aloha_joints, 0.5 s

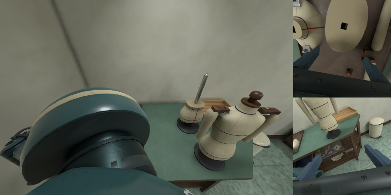R joints -23 21 44 126 -85 87 -53, 319 -315 975, 57 71 -42, 75 -66 -9, 110. L joints -59 29 65 115 -118 94 -160, 78 565 867, 1 1 -100, -78 62 0, 110. Torso joints 432. Base. Head 61 37. Camera 71 76 1374, 39 70 -60, 87 -49 0
[-1.023, 0.501, 1.135, 2.009, -2.064, 1.635, -2.787, 1.00, -0.407, 0.358, 0.776, 2.196, -1.482, 1.522, -0.919, 1.00, 0.432, 0.000, 0.000, 0.000, 1.061, 0.638]

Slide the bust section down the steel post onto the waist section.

[-1.011, 0.488, 1.072, 1.996, -2.096, 1.594, -2.782, 1.00, -0.407, 0.358, 0.777, 2.197, -1.481, 1.522, -0.919, 1.00, 0.432, 0.000, 0.000, 0.000, 1.060, 0.638]
